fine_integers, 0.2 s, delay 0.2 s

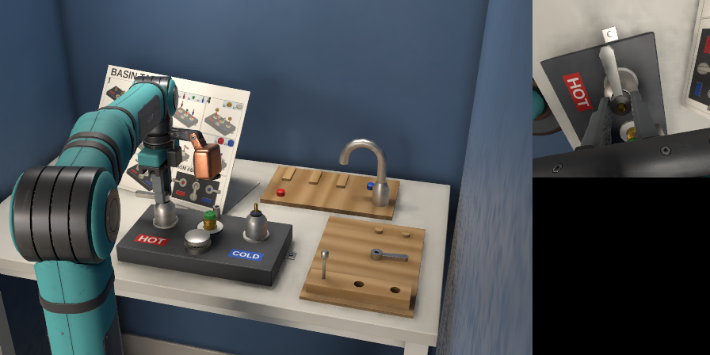R 595 144 112, 0 0 -100, 100 2 0, 24. Camera -547 -460 837, 84 27 -47, 31 -95 0
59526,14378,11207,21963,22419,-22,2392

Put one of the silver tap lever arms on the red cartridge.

59530,14301,11390,21967,22421,-43,3892
